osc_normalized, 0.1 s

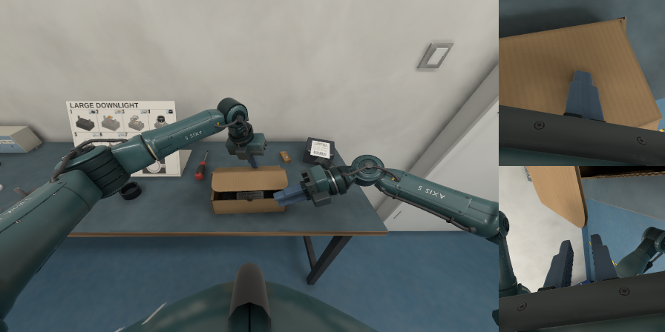R 401 -82 955, -4 89 -45, 14 -44 -89, 24. L 559 -18 940, 16 -29 -94, -33 -92 23, 0. Base. Head 0 41. Camera 113 0 1323, 75 0 -66, 0 -100 0

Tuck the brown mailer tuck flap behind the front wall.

[-0.003, 0.016, -0.001, -0.004, 0.001, -0.013, 0.57, 0.000, 0.000, 0.000, 0.000, 0.000, 0.000, 0.99, 0.000, 0.000, 0.000, 0.000, 0.000]
